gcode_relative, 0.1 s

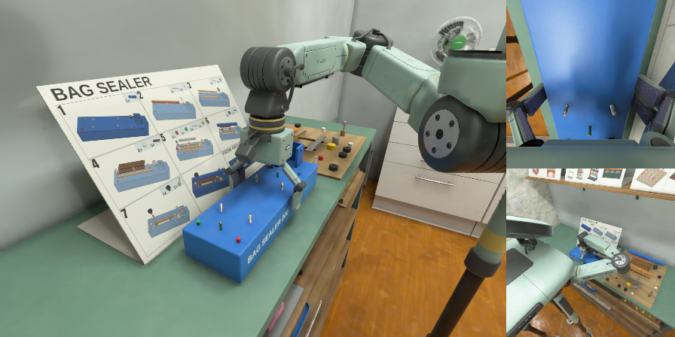R 526 70 35, 0 0 -100, 100 -1 0, 120. Base. Camera 323 460 323, 46 -77 -45, -86 -51 0

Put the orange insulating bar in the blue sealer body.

G91 G1 X0.1 Y0.1 Z14.1
